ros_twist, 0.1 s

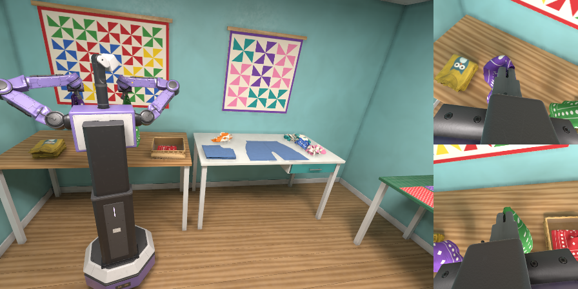R 444 -147 541, 85 -9 -53, -10 -100 1, 2. L 438 179 541, 84 9 -53, 10 -99 -1, 2. Base. Camera -1354 -75 881, 82 -42 -39, -41 -91 9

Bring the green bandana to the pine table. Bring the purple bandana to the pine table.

right_twist: {linear: {x: 0.000, y: 0.000, z: 0.000}, angular: {x: 0.00, y: 0.00, z: 0.00}}
right_gripper: {position: 0.000}
left_twist: {linear: {x: 0.000, y: 0.000, z: 0.000}, angular: {x: 0.00, y: 0.00, z: 0.00}}
left_gripper: {position: 0.000}
cmd_vel: {linear: {x: 0.023, y: 0.000}, angular: {z: -0.36}}
